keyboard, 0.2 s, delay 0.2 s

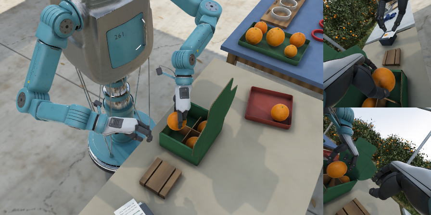R -55 808 572, 57 82 1, 80 -56 -22, 20, tips 15 30 124, 24 64 125, 6 64 125. L 66 863 699, -8 100 -3, -15 2 99, 43, tips 15 -7 124, 15 -84 126, 6 -45 63. Base. Camera 1812, 0 75 66, 100 -1 0

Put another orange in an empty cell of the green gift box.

R> x1 L> f11 k1 e1 l2 x15
